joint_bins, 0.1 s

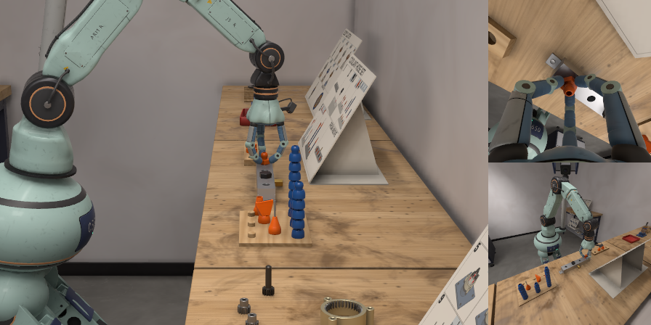R joints -11 24 100 -2 48 91, 469 98 912, -1 1 -100, 20 -98 -1, 21, tips 0 -19 145, 16 9 145, -17 10 145. Torso joints 234. Base. Camera 405 -1854 1410, 1 97 -25, 100 -1 0

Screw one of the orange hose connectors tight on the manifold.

128 129 127 128 130 170 11 128 128 128 128 128 128 128 128 128 128 128 128 128
